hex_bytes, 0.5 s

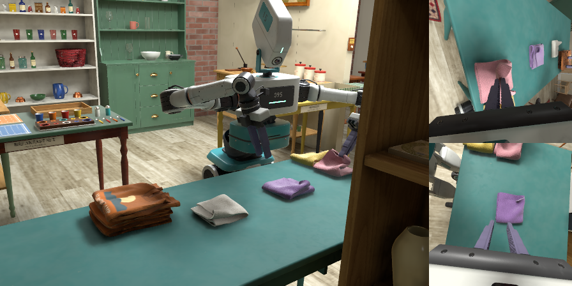R 178 428 1306, 31 95 10, 55 -9 -83, 36. L 532 502 1524, -52 78 -35, -65 -63 -43, 5. Base. Camera 1350, 1 29 96, 100 -2 0

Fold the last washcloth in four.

800800800800800800B817FF66E86D6987F47FCF8C800800800
